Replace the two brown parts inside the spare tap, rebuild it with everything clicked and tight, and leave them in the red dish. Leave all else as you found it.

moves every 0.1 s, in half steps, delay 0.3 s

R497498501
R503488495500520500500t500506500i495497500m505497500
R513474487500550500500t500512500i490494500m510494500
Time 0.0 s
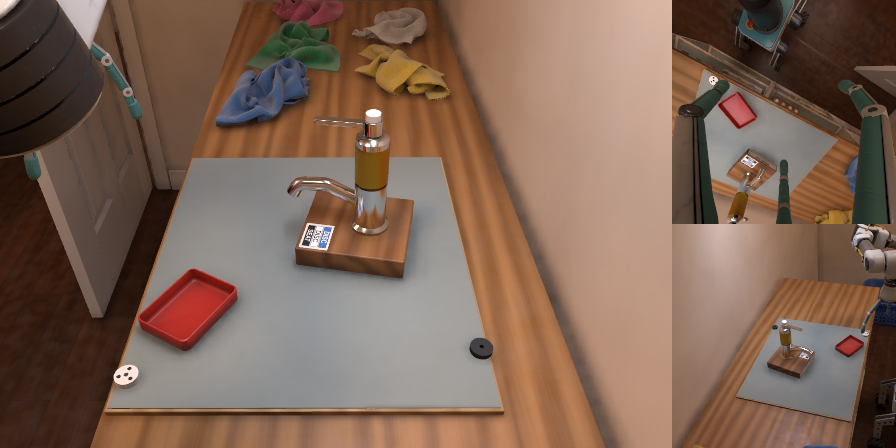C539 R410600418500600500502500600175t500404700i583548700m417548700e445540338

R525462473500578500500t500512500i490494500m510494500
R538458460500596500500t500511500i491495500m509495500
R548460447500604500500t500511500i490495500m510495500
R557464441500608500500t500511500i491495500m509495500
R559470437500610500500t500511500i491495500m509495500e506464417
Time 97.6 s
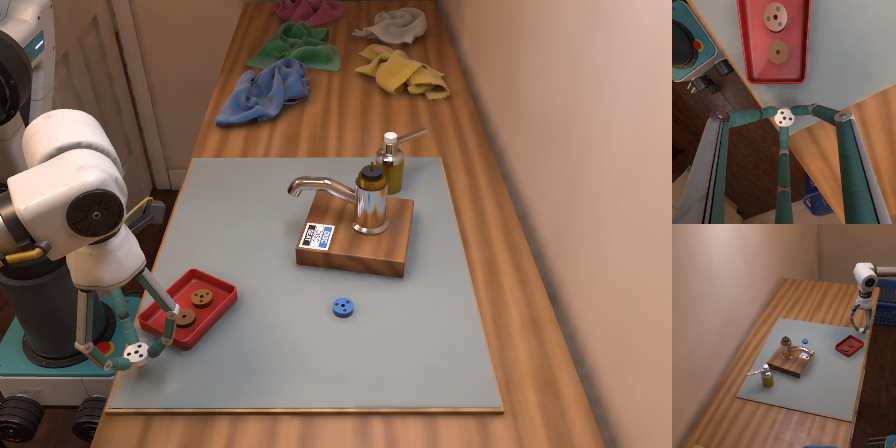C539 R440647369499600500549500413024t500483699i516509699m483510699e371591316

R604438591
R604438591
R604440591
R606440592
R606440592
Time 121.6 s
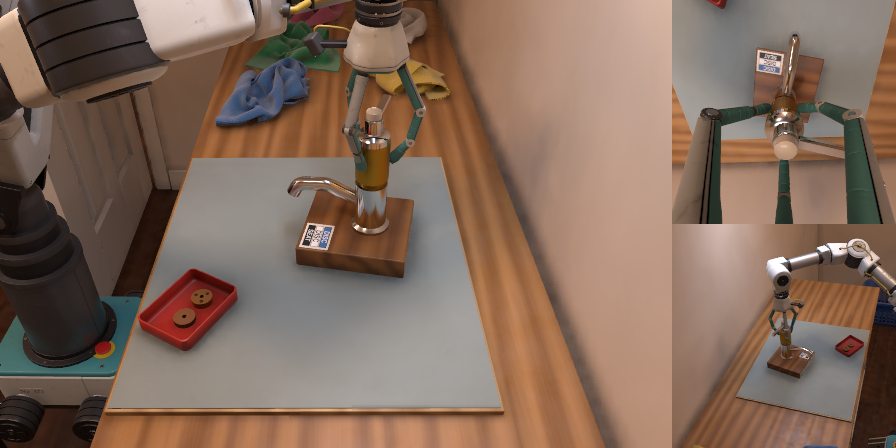C539 R514619431499600500554500584045t500472699i525515699m474515699e449547369

R498500503500458500500t500499500i501501500m499501500
R499500502500424500500t500499500i502501500
R499500502500392500500t500498500i502501500m499502500e507516497
R499498502500370500500t500498500i502501500
R499498502500358500500t500498500i502501500
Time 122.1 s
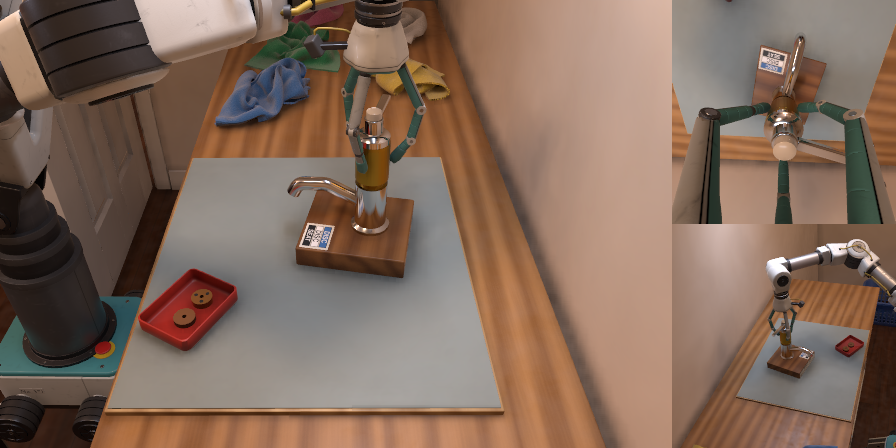C539 R514619431499600500537500593049t500470699i526516699m472516699e450548369

R499496502500354500500
R499498502501354498500t500498500i502500500
R497498501501354498500
R497498501501354498500m499500500e509524493
R497498501500352500500
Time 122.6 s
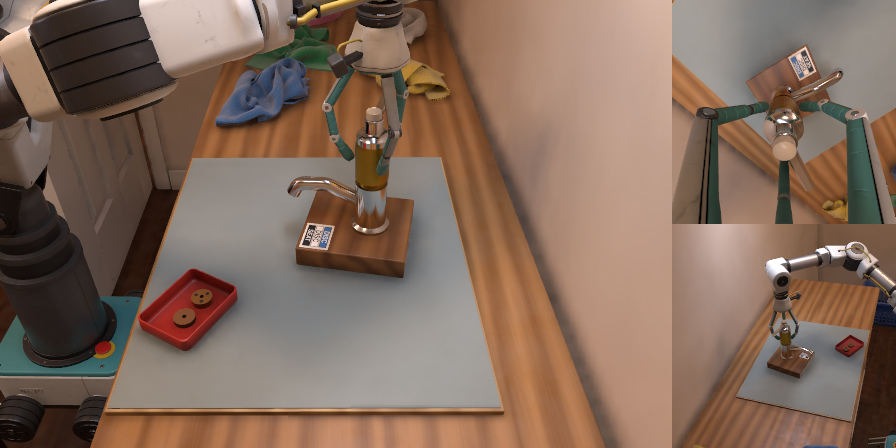C539 R514619431499600500458500591054t500467699i528517699m471517699e451551369

R498496503500352500500
R498498503500352500500
R499498502500354500500e509518501
R499498502500354500500
R497498501500352500500
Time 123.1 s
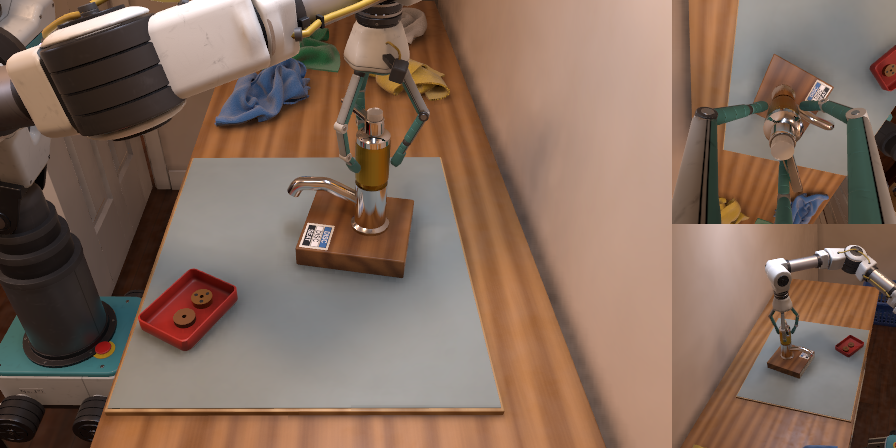C539 R514619431499600500401499515055t500466699i530517699m470517699e452555367

R498496503501352498500
R496496502501352498500e503516495
R496496502501352498500
R497498501500352500500
R499498502500354500500
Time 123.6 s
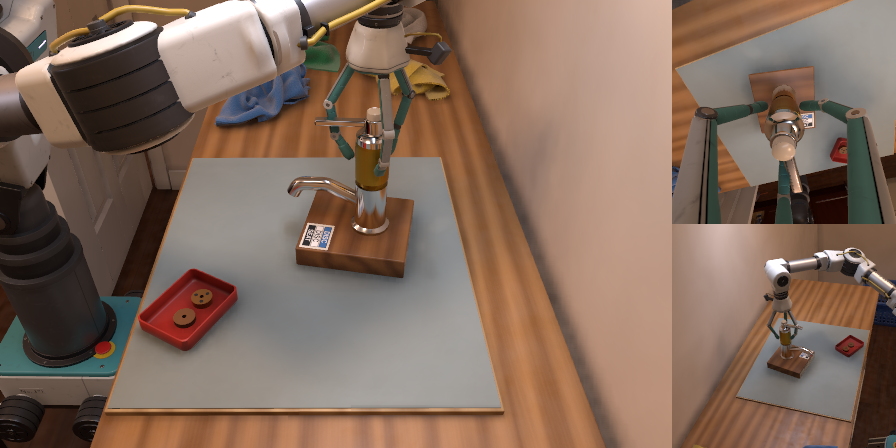C539 R514619431499600500432500426056t500466699i530517699m470517699e453558367

R499498502500354500500
R498498503500354500500e506514501
R498498503500352500500
R498498503500352500500
R499498502500352500500
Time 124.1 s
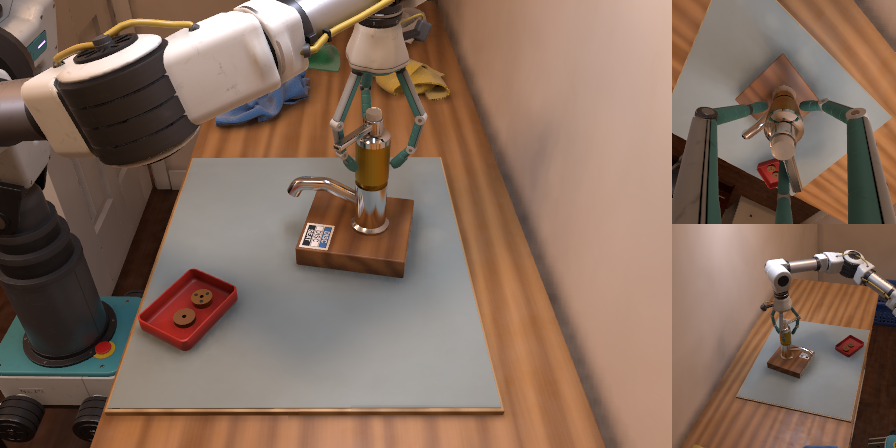C539 R514619431500600500533500406056t500466699i530517699m470517699e454562367

R499498502500352500500
R497498501500352500500e504514500
R496498502502352501500
R496496502500360500500
R499498502500398500500
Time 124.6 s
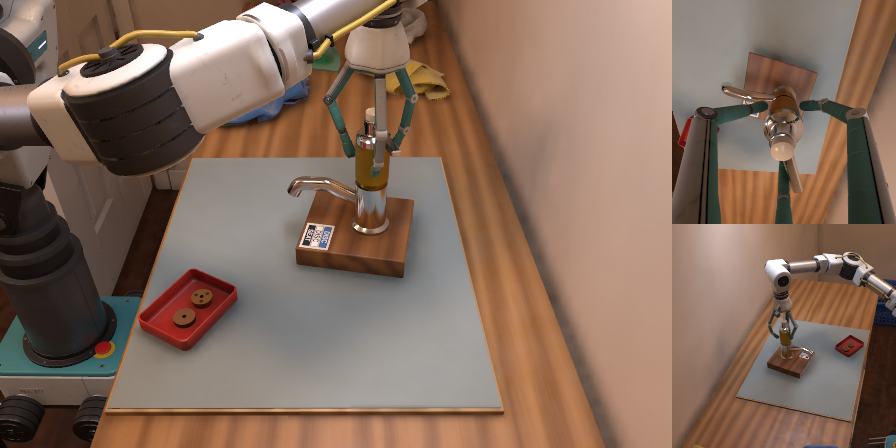C539 R514619431500600500594500466056t500466699i530517699m470517699e455563367

R499498502500440500500
hold
hold
hold
hold
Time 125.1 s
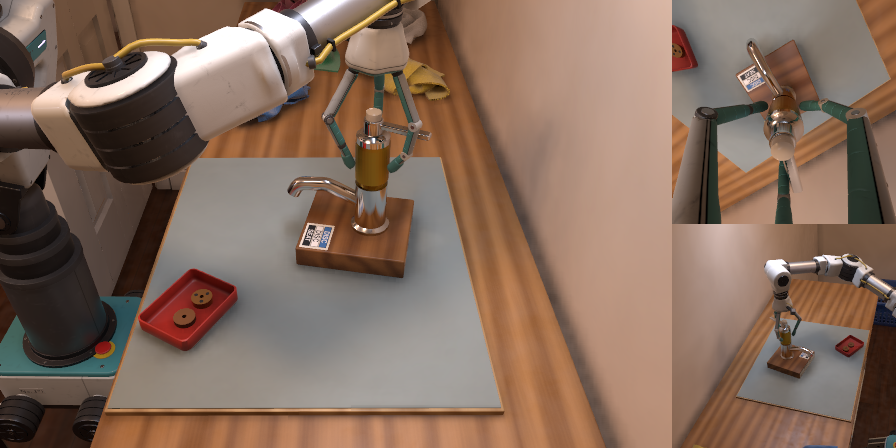C539 R514619431499600500593500537056t500466699i530517699m470517699e455565367

Rt500502500i498499500m502499500
R498498503500502500500t500504500i496498500m504498500
R498498503500506500500t500504500m504498500
R498498503500508500500t500500501i499500500m501500500
R499498502500514500500t500505499i494497499m507496498
R497498501498522499500t500512497i486492496m515492496
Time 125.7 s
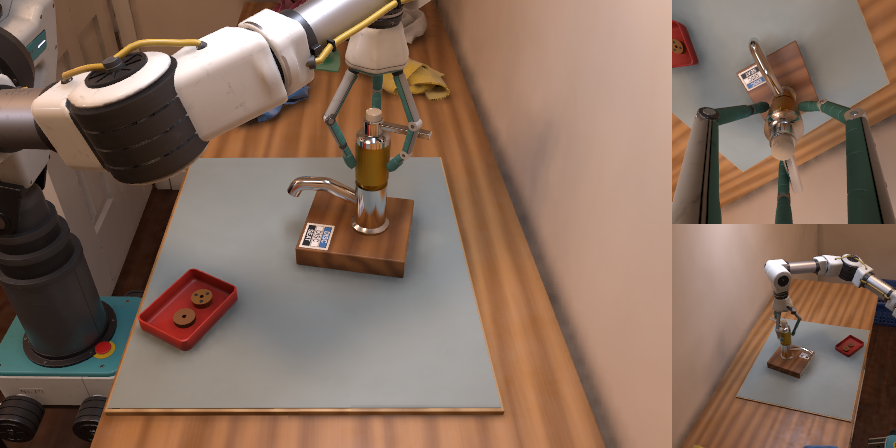C539 R514619431499600500592500539050t500469699i527515699m472516699e455565367

R497496501498546499500t500516496i480488494m521488494
R496496502498572499500t500515496e497494498
R498496503500604500500i479490494
R498496503500628500500m519488494
R498496503500642500500m519487494e497490501
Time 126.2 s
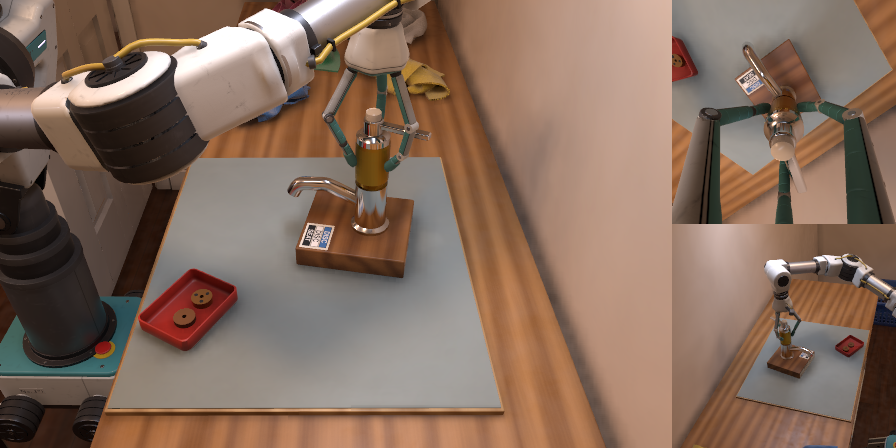C539 R514619431500600500598500518045t500471699i526513699m475515699e455565367

R499496502500650500500
R497496501500652500500
R497496501500652500500
R496496502500652500500e497488501
R496496502499654502500
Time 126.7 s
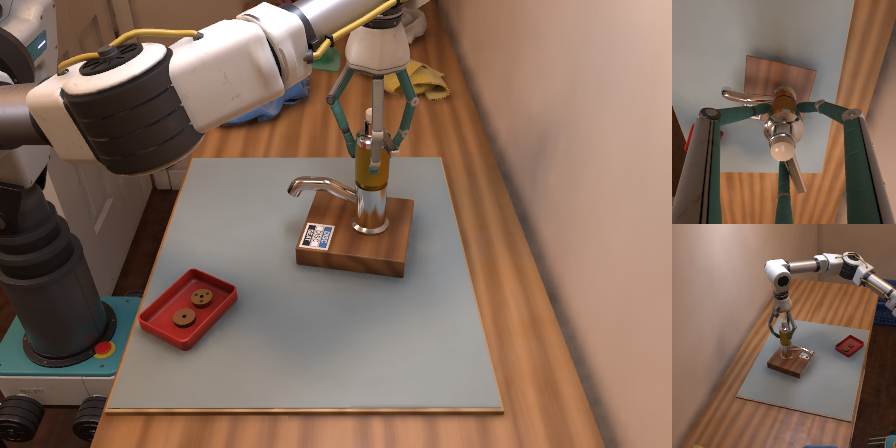C539 R514619431500600500581501442045t500472699i525514699m474515699e455563367

R496496502499654502500
R496496502499654502500
R496496502498652499500i479491494e496486502
R496496502498652499500
R496496502498652499500
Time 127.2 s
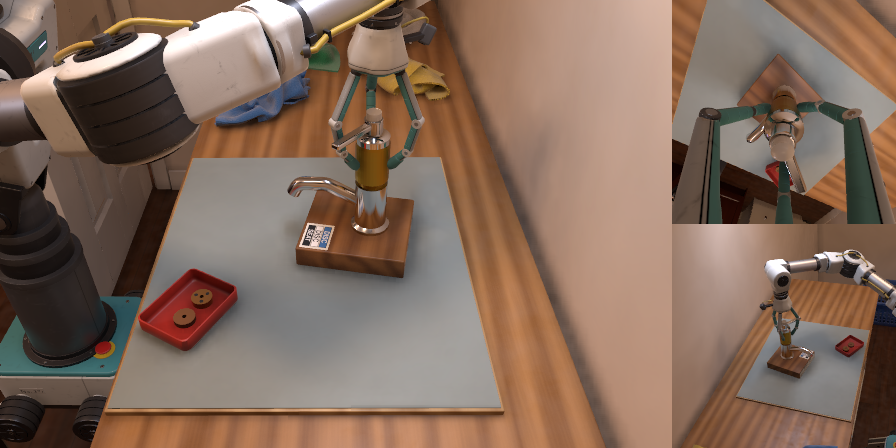C539 R514619431499600500493500400045t500472699i525514699m475515699e454561367

R496498502500654500500
R498496503500654500500e496488502
R498496503500654500500
R498496503500652500500
R498496503500652500500e495482504
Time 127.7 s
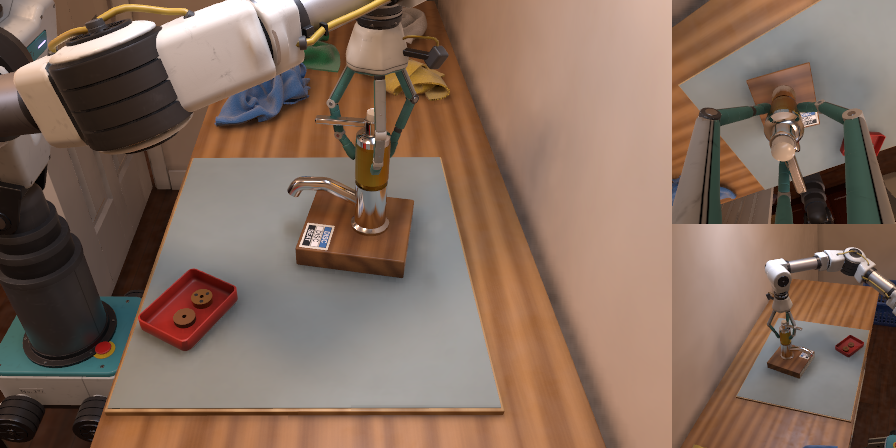C539 R514619431500600500407500463045t500471699i525514699m475515699e453557367

R498496503500652500500
R498496503500654500500
R498496503499654502500
R498496503499654502500
R498496503500652500500e494482506
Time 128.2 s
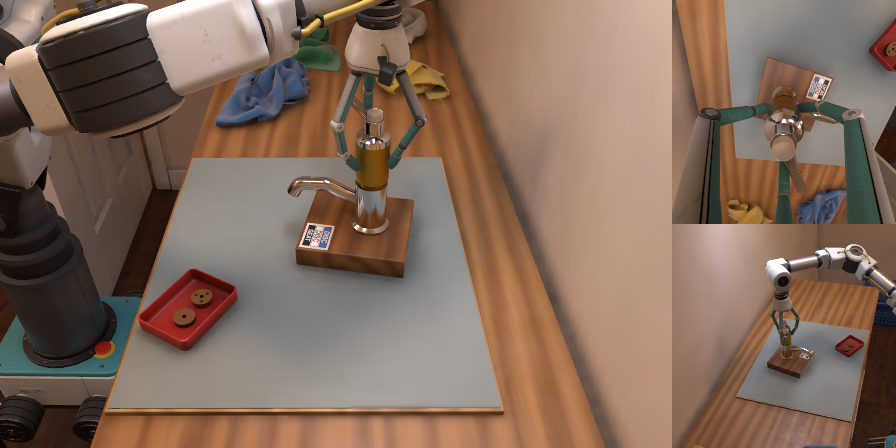C539 R514619431500600500420500559045t500471699i525514699m475515699e451553367

R498496503498652499500t500513497i478492494
R498496503498652499500
R498498503500646500500
R499496502500608500500
R499496502500564500500i479492494m520490494
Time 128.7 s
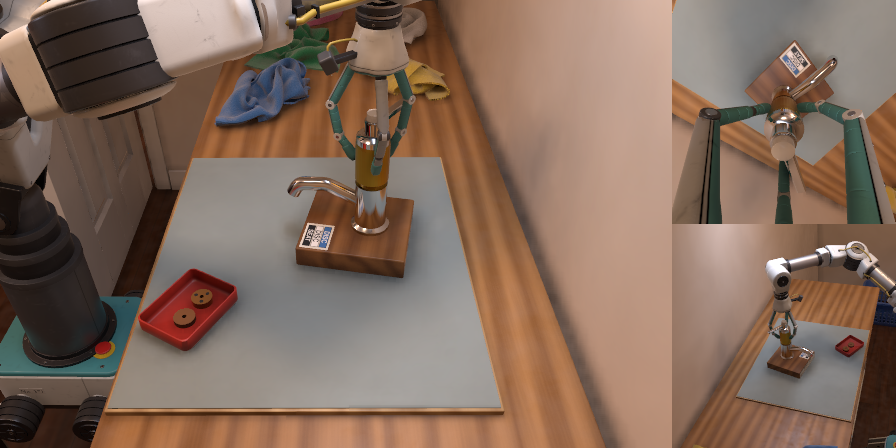C539 R514619431500600500508500600045t500471699i524514699m474514699e450549369

hold
hold
hold
hold
R499496502500498500500t500510498i484493496m516492496
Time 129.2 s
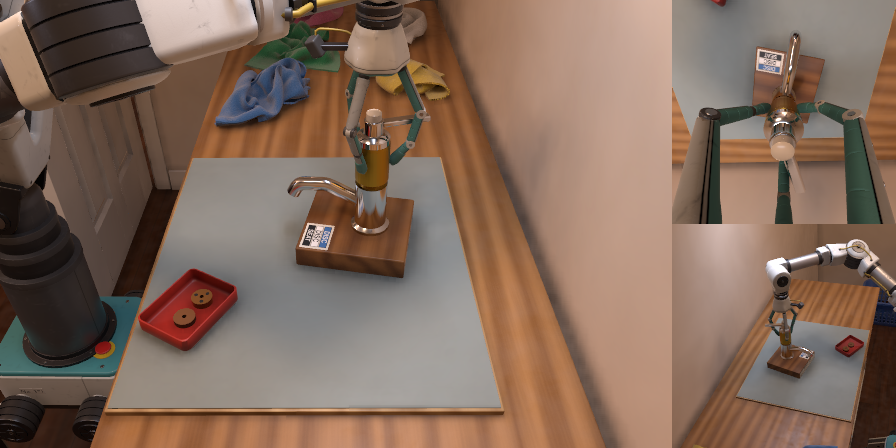C539 R514619431499600500553500585045t500471699i524514699m474514699e449548369

R499496502500492500500t500503499i495498499m505497499
R499496502500478500500t500499500i501500500m499500500
R497498501500458500500t500499500i501501500m499501500
R497498501500424500500t500499500i501501500m499501500e504510498
R496498502500392500500t500498500i501501500m498502500
R496498502500368500500i502500500
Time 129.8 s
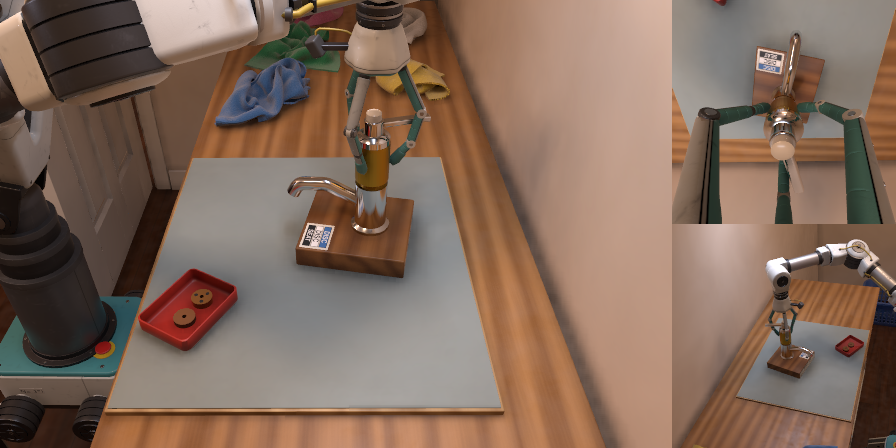C539 R514619431499600500550500587047t500470699i525515699m473514699e450548369

R496496502500358500500
R497498501501354498500
R499498502501354498500
R499498502501354498500e508520495
R498498503500354500500
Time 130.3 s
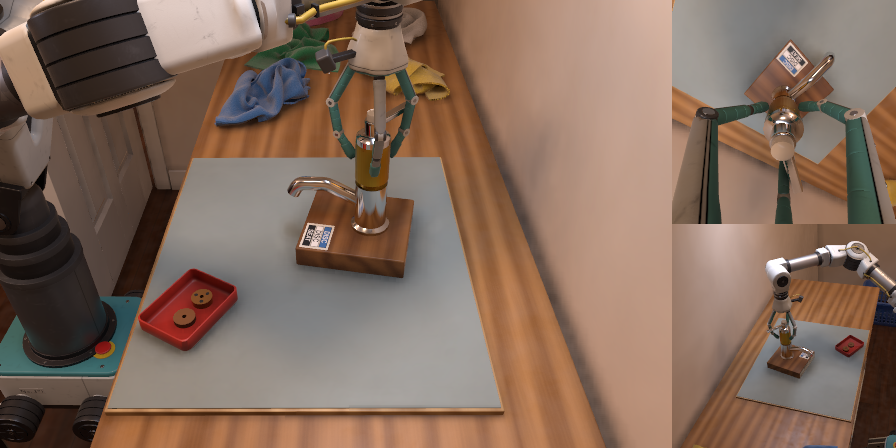C539 R514619431499600500476500597053t500467699i528516699m471516699e451551368

R496496502500352500500
R496496502500352500500
R497498501500352500500
R499498502501354498500
R499498502501354498500e505518496
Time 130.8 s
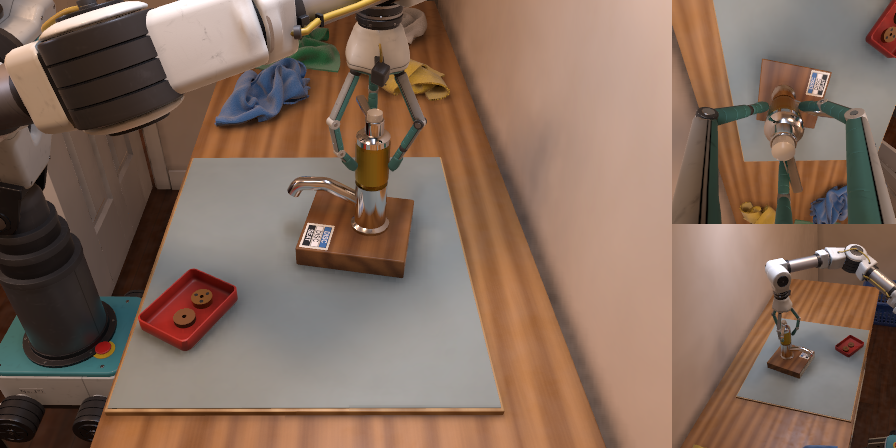C539 R514619431499600500406499534053t500467699i528516699m471516699e452555367

R497498501501354498500
R497496501501352498500
R496496502500352500500
R498498503500352500500
R498498503500352500500i500501500e506514501
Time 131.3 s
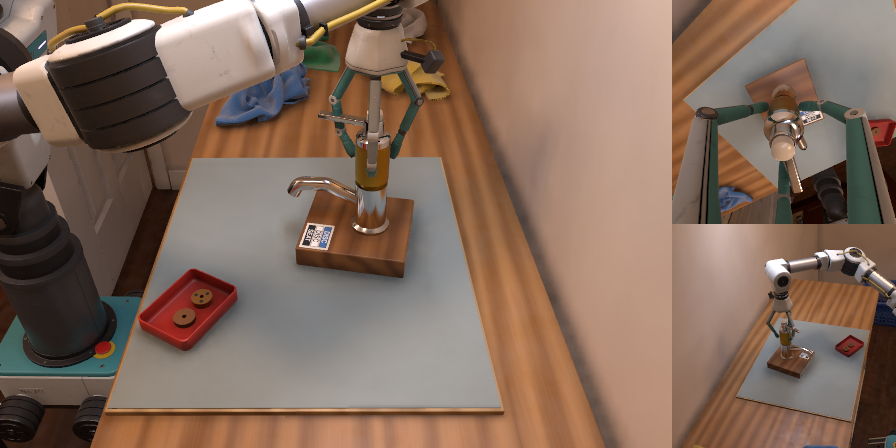C539 R514619431500600500419500441053t500467699i528516699m471516699e453558367

R498498503500352500500
R499496502500352500500
R499498502500354500500i501500500
R499498502500354500500
R497498501500354500500
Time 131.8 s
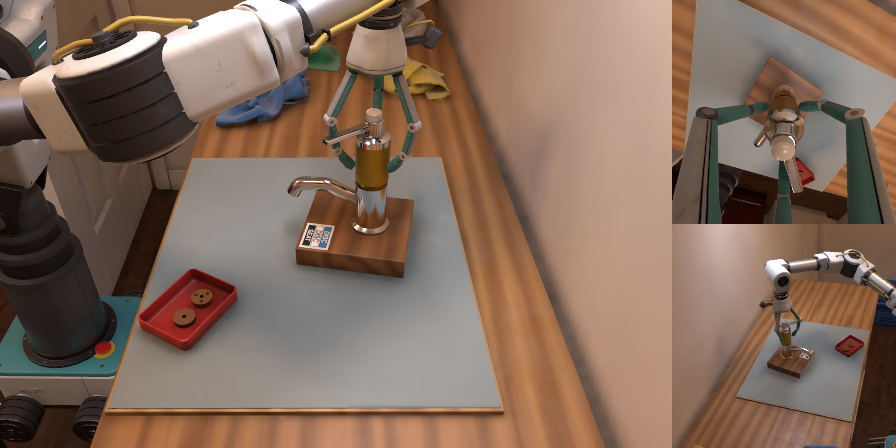C539 R514619431499600500495500400053t500467699i528517699m471516699e454560367

R496496502503352499500e504514498
R497498501502352501500
R499498502500352500500
R499498502500352500500
R498498503500360500500
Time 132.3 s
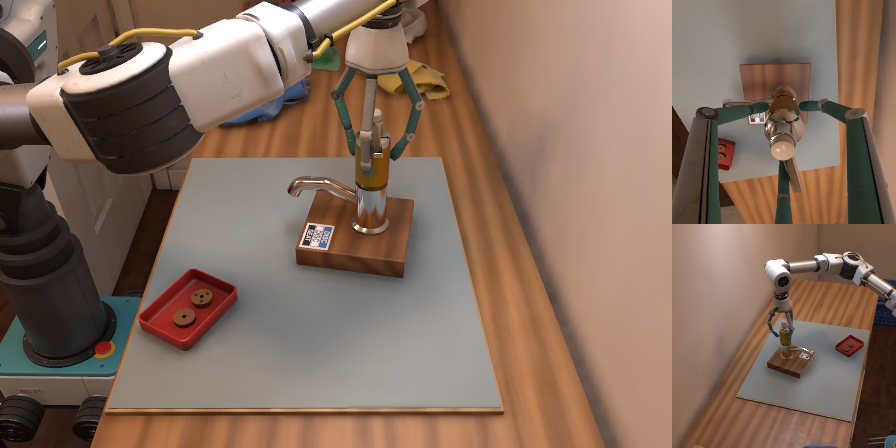C539 R514619431500600500586500448054t500467699i529517699m471516699e455564366

R498498503500396500500
hold
R496498502500474500500
R496496502
hold
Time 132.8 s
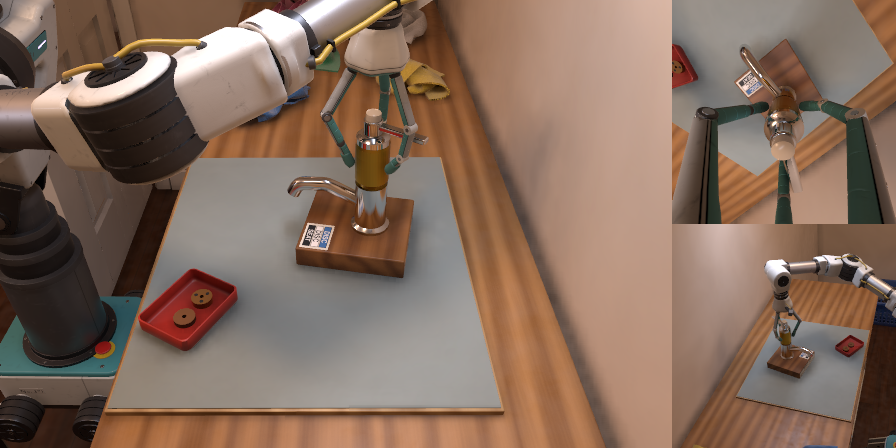C539 R514619431499600500596500529054t500467699i529517699m471516699e455566367

hold
R499496502500502500500t500501500i498499500m502499500
R499496502500504500500t500504500i496498500m504498500
R499498502500506500500
R498498503500508500500t500501500
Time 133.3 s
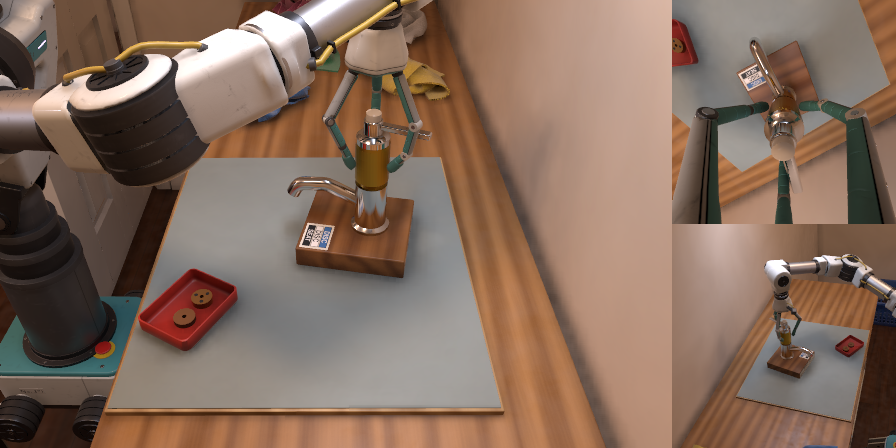C539 R514619431499600500592501540053t500467699i529517699m471516699e456566367

R498498503500512500500t500506499i490495498m509495498
R496498502500522500500t500513497i483490495m517490495e498496499
R497498501498546499500t500516496i480489494m520488494
R497498501498574499500m520488494
R497498501498604499500
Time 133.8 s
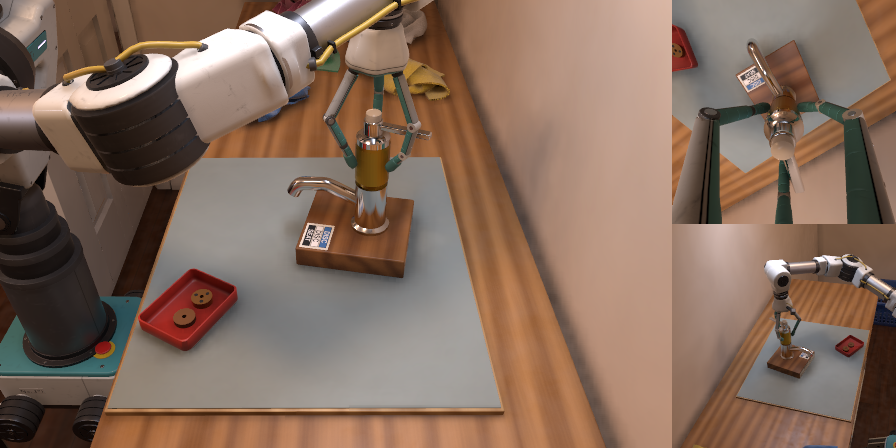C539 R514619431499600500594501534046t500471699i525514699m474515699e456566367

R499498502500628500500m519487494
R499498502500642500500i480490494e499492502
R499498502500650500500
R497498501500652500500
R497498501500652500500
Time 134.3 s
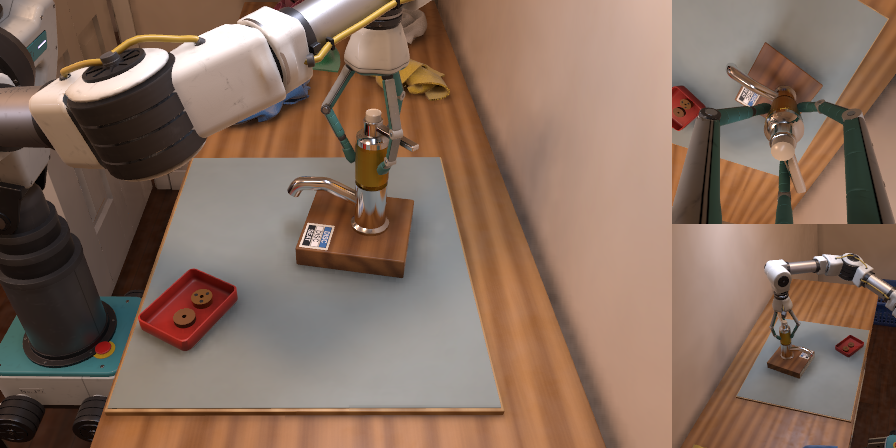C539 R514619431500600500598501478045t500471698i525514699m475515699e455564367

R497498501500652500500e497488501
R496498502497654501500m518486494
R496498502497654501500
R496498502499654502500
R496498502500652500500
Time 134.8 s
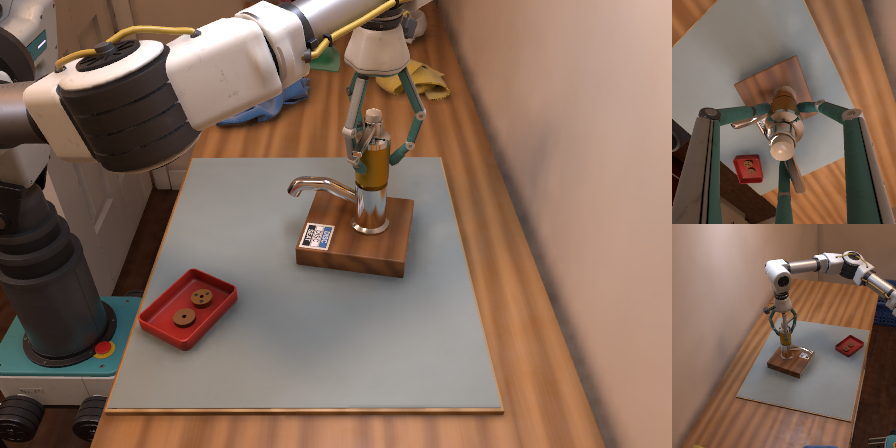C539 R514620431500600501534501406045t500471698i525514699m475515699e454562366

R496498502500652500500e496484502
R496498502500652500500
R496496502500654500500
R496498502499654502500
R496498502499654502500
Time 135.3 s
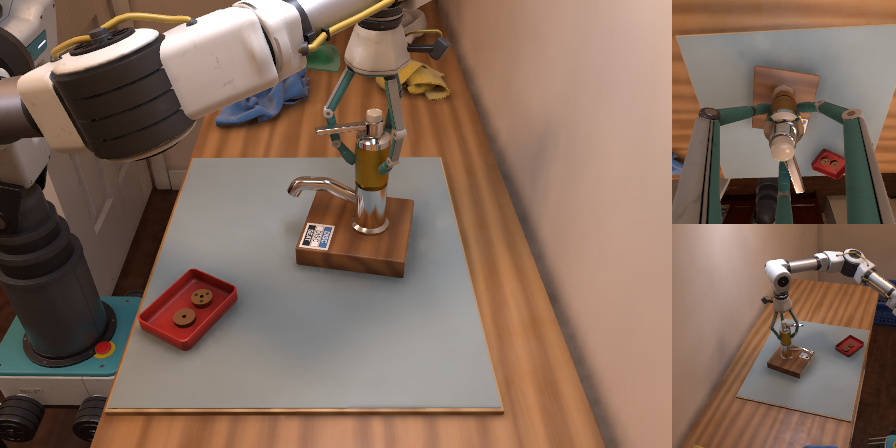C539 R514620431500600500437500422045t500471698i525514699m475515699e453560367

R498498503499652502500i480491494m518486494
R498498503497652501500e494482506
R498498503498654499500
R498498503498654499500
R498498503500654500500
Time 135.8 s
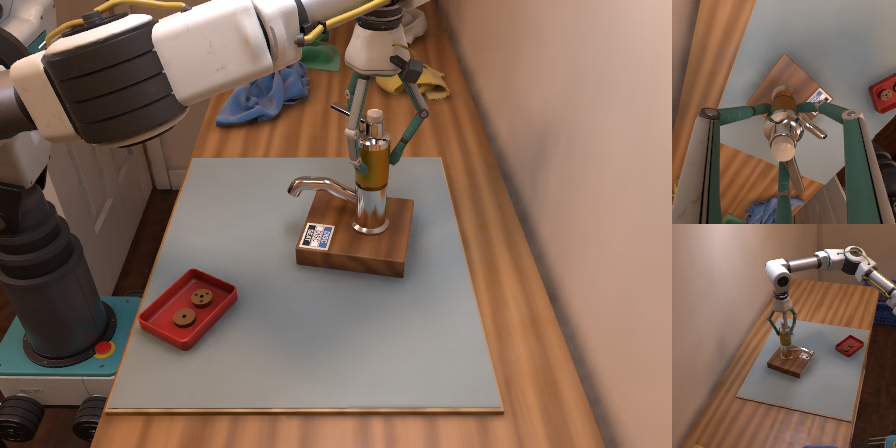C539 R514620431499600500401499513045t500471698i525514699m474514699e452556367

R498498503500652500500
R499498502500652500500
R498498503500654500500e495482509
R499498502500654500500
R499498502500646500500
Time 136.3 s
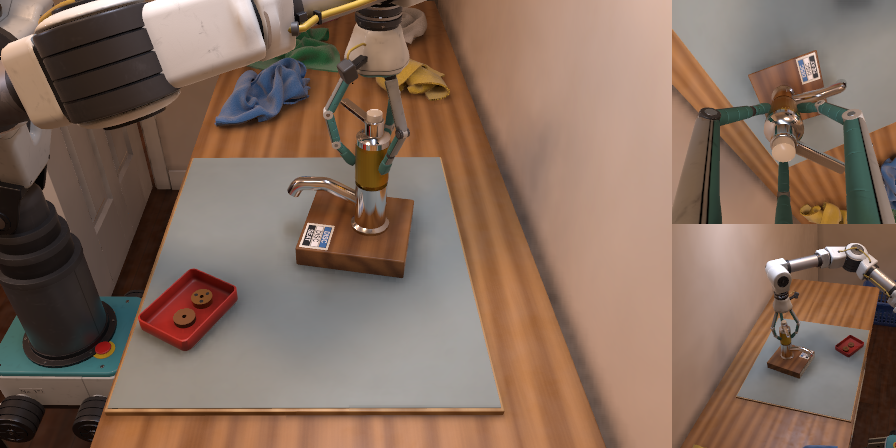C539 R514620431500600500468500595045t500471698i524514699m474514699e451552368

R499498502500608500500
R499496502500564500500
hold
hold
hold
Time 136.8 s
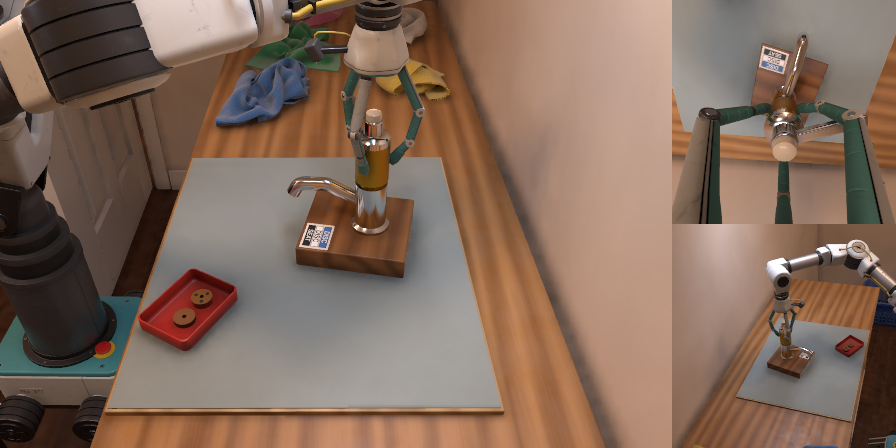C539 R514620431500600500547500588045t500471698i524514699m474514699e450548369

hold
R497498501500498500500t500511498i486493496m514490496
R497498501500492500500t500504499i495497499m505497499
R499498502500476500500t500499500i501500500m499500500
R499498502500458500500t500499500i501500500m499501500
R499498502500424500500t500498500i501501500m499501500
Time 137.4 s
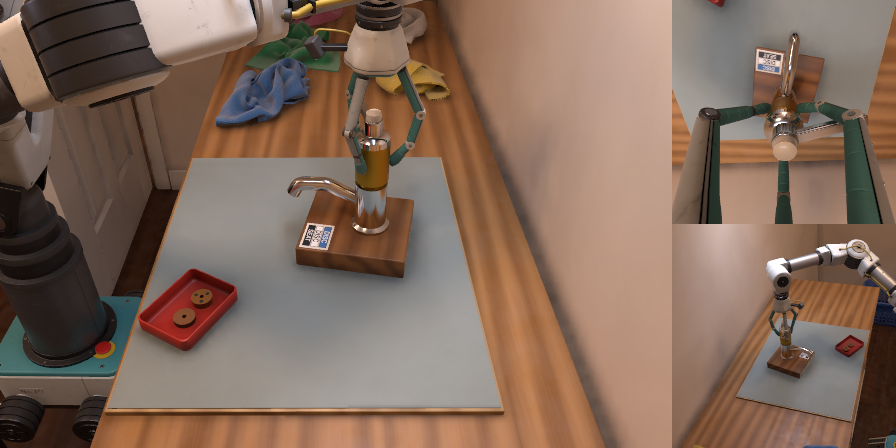C539 R514620431500600500553500585045t500471699i524514699m474514699e449548369

R496498502500392500500t500498500i502501500m498501500e507516497
R496498502500370500500t500498500
R496496502500358500500t500499500i502501500m498501500
R498496503500354500500t500499500i502501500m499501500
R499498502500354500500
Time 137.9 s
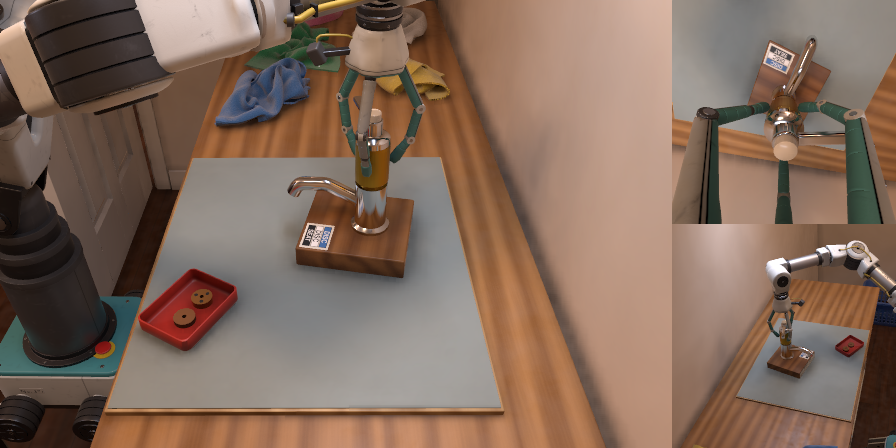C539 R514620431499600500514500599051t500468699i527516699m471515699e450550368

R499498502501354498500m500501500
R496498502501352498500t500499500e506520494
R497498501501352498500t500499501
R496498502500352500500
R498498503500352500500
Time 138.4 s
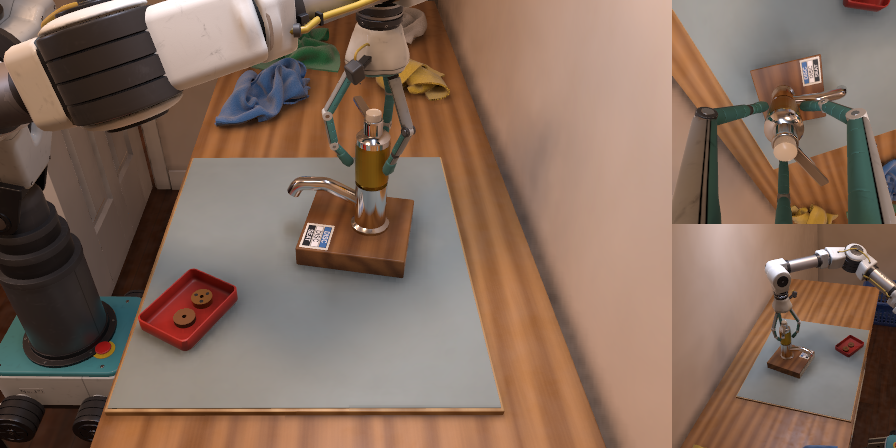C539 R514620431499600500433499574055t500467699i529517699m470516699e452554368

R499498502500352500500
R498498503500352500500e507518500
R497496501501354498500
R499496502501354498500
R499496502501354498500
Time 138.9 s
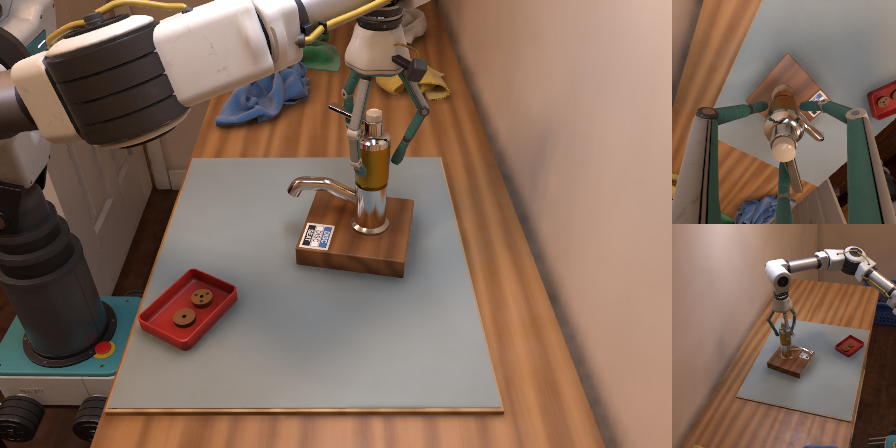C539 R514620431499600500401499485055t500465700i529517699m470517699e453557367

R496498502500352500500
R496498502500352500500e506514501
R498498503500352500500
R499498502500352500500
R499498502500352500500
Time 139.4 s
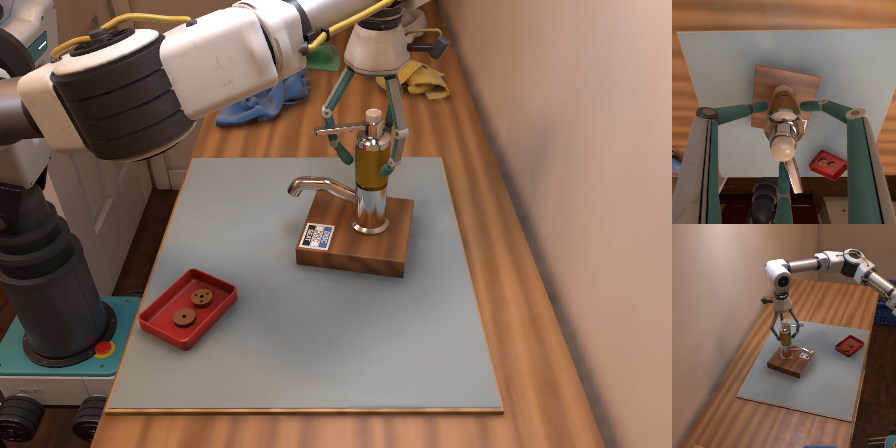C539 R514620431500600500457500410055t500465700i529517699m470517699e454560367

R499498502500352500500
R496496502500354500500
R496496502503354499500e504514498
R497498501500354500500
R499498502500352500500
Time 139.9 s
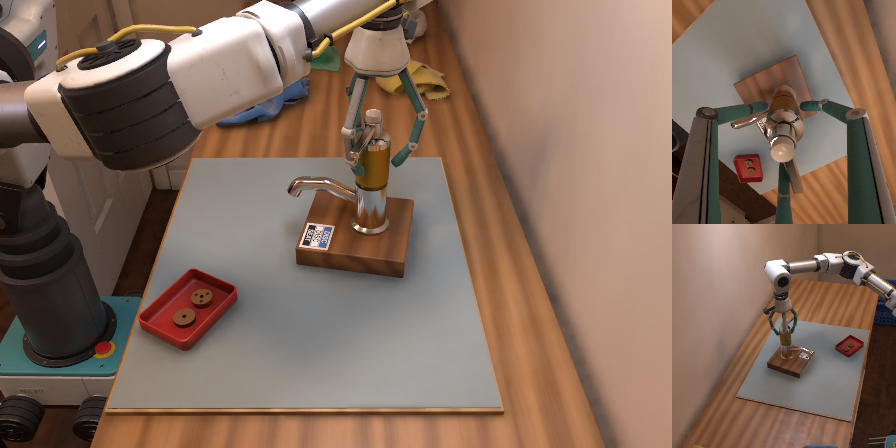C539 R514620431499600500552500414055t500465700i529517699m470517699e455563367

R499498502500352500500
R498498503500360500500
R498498503500396500500
R496498502500438500500
hold
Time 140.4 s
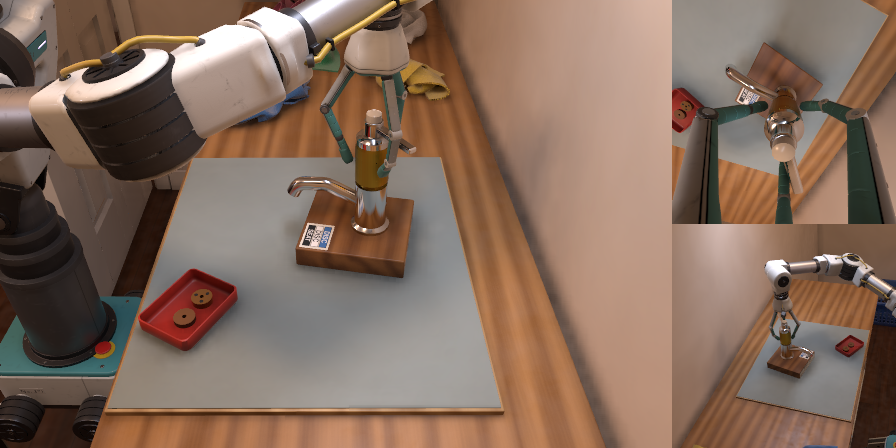C539 R514620431500600500600500495055t500465700i529517699m470517699e455565366

hold
hold
hold
R499496502500502500500t500503500i498499500m502499500
R499496502500504500500t500505500i496497500m504498500
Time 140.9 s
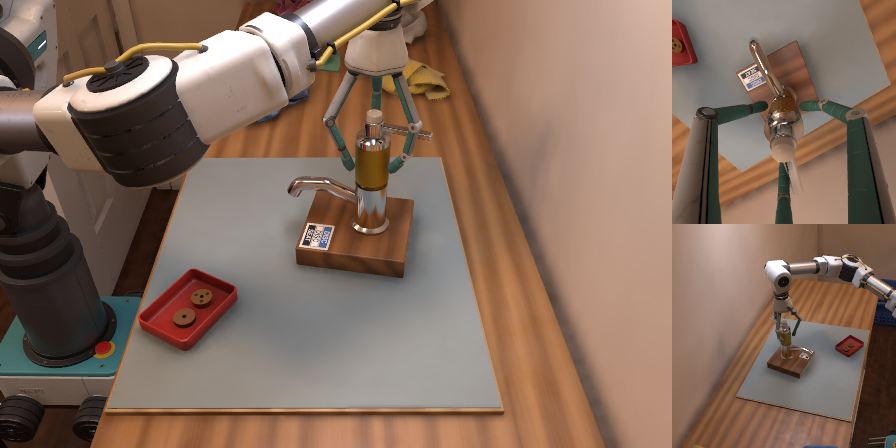C539 R514620431500600500592500540055t500465700i529517699m470517699e456566366

R499496502500506500500t500505500
R498498503500508500500i499499500e498498499
R498498503500512500500t500508498i491495498m509495498e498498499
R498498503500522500500t500514496i483490495m517490495
R499498502500546500500t500516495i480489494m520488494
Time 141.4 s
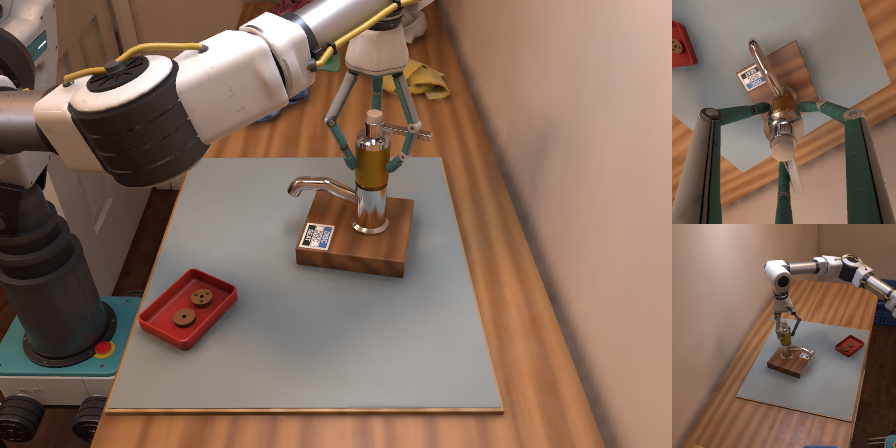C539 R514620431499600500592500538049t500470700i527516699m473516699e456566367

R499498502500574500500t500514496i482490495m518489495
R499498502498604499500t500513497i483490495m517489495
R498498503498628499500e497490501
R498498503498642499500
R498496503500650500500i483491495m516490495
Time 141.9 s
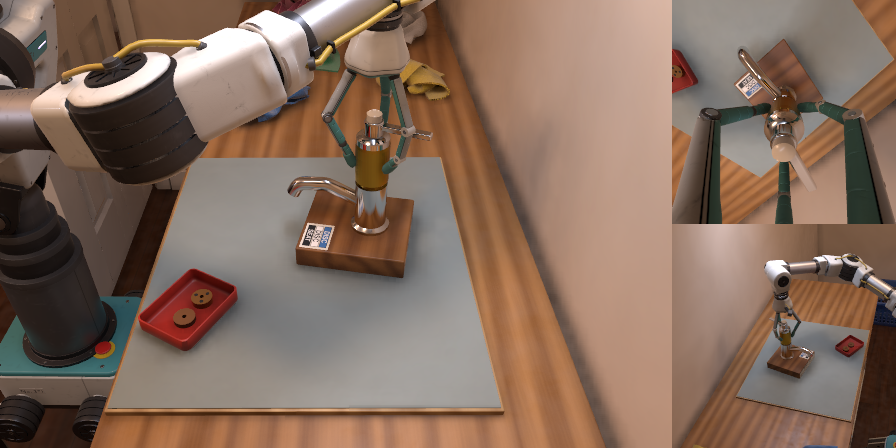C539 R514620431499600500600501505045t500471699i525515699m475515699e455565366

R497498501500652500500
R499498502500654500500
R497498501500654500500e499488502
R497498501500654500500
R497498501500652500500
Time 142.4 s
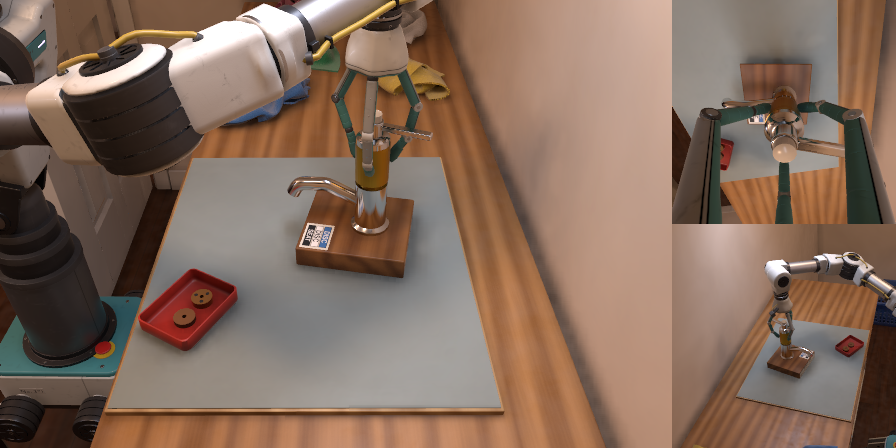C539 R514620431500600500560500420045t500471699i525515699m475515699e455563366

R497496501499652502500
R496496502499652502500e496488502
R496498502499654502500
R496498502498654499500
R496498502498654499500
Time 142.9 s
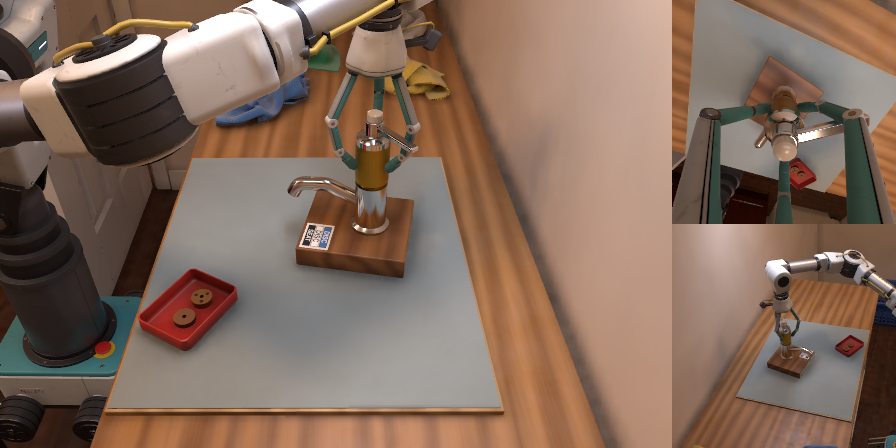C539 R514620431499600500464500407045t500471699i525515699m475515699e454560367

R496498502498654499500e496486502
R496498502500654500500
R496498502500652500500
R497496501499652502500m515489495e497486505
R496496502499652502500
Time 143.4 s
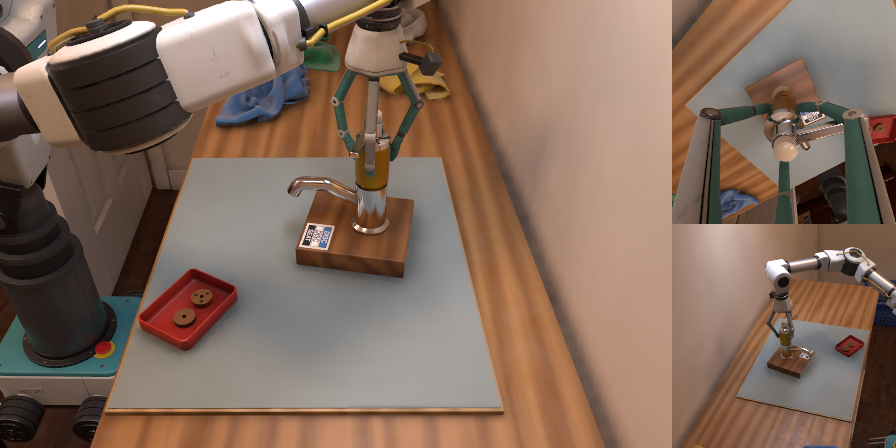C539 R514620431500600500402500482045t500471699i526514699m475515699e453557367

R496496502500654500500
R496498502500654500500e493480503
R496498502500654500500
R498496503500654500500
R498498503500652500500i483491495m517490495
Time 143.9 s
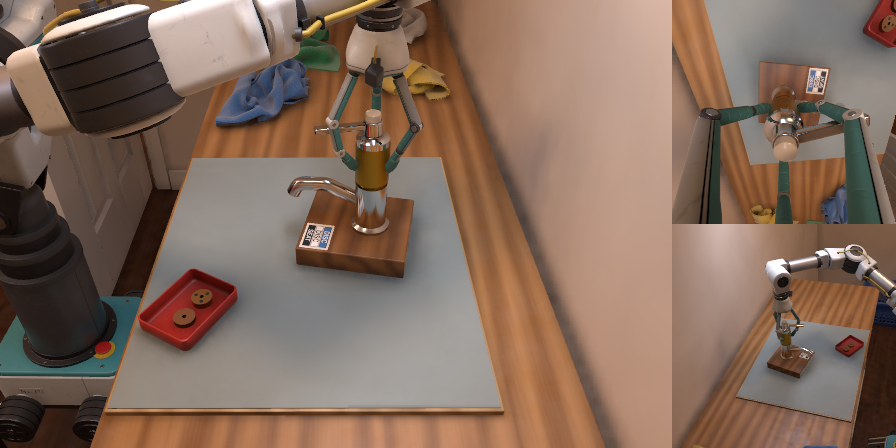C539 R514620431500600500426500567045t500471699i525515699m475514699e452554367

R498498503499652502500
R498496503499646502500
R498496503500608500500
R496496502500564500500
hold
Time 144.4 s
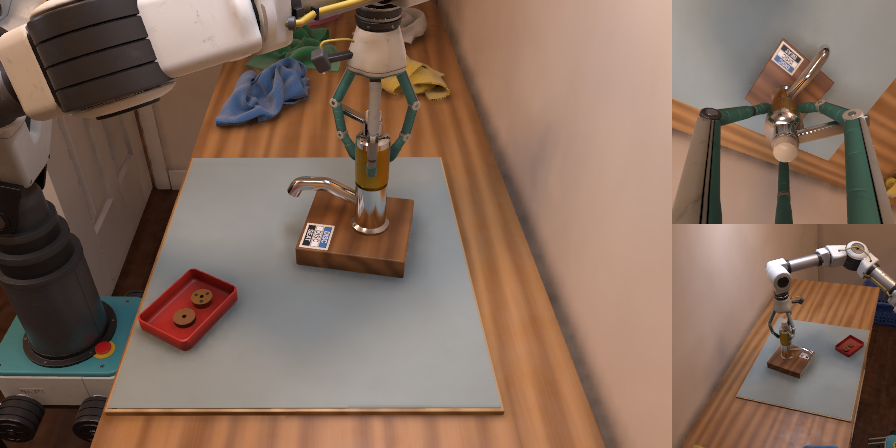C539 R514620431499600500518500598045t500471699i525515699m475514699e450550368

hold
hold
hold
R498498503500498500500t500510498i488492497m513492497
R498498503500492500500t500503499i496497499m504497499
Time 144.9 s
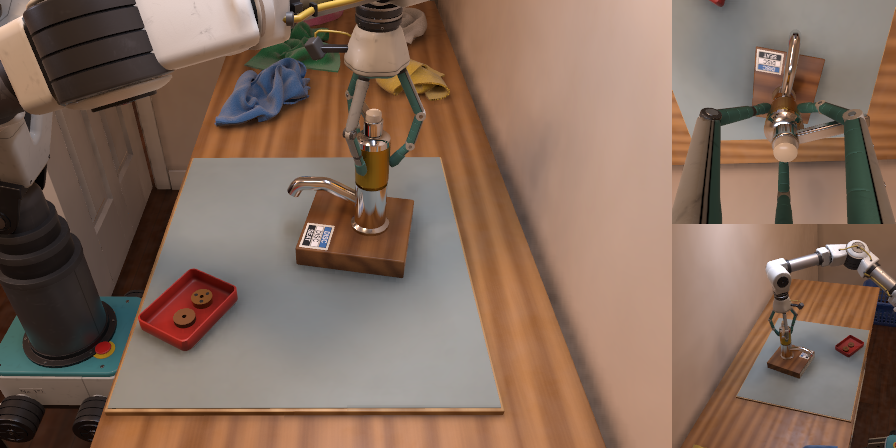C539 R514620431499600500553500585045t500471699i525515699m474514699e450549369

R498498503500478500500t500499500i501500500m499500500
R499498502500458500500t500499500i501501500m499501500
R497498501500424500500t500499500i502501500m499502500e504510498
R497498501500392500500t500498500i502501500m499502500
R497498501500368500500t500498500i502501500
R498496503501356498500m499501500
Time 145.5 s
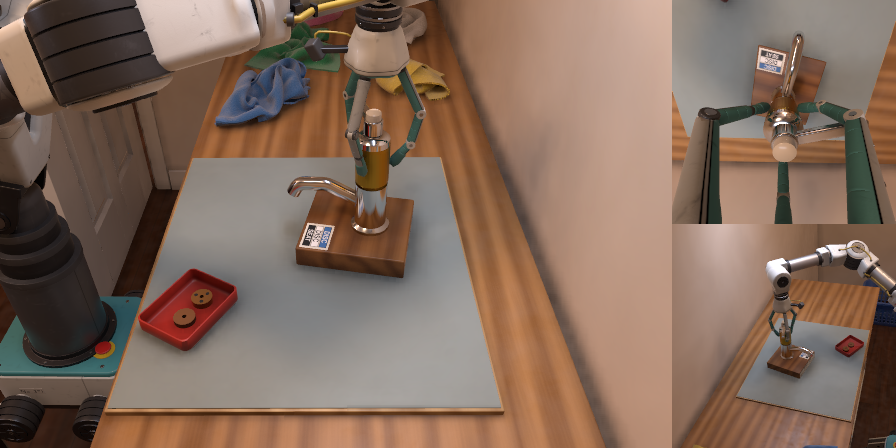C539 R514620431499600501545500589049t500469699i526516699m472514699e450549369

R499498502501352498500t500499500i502500500m499501500
R499496502501352498500t500499500
R497498501500352500500t500499500e508520498
R499498502500352500500
R498498503500350500500
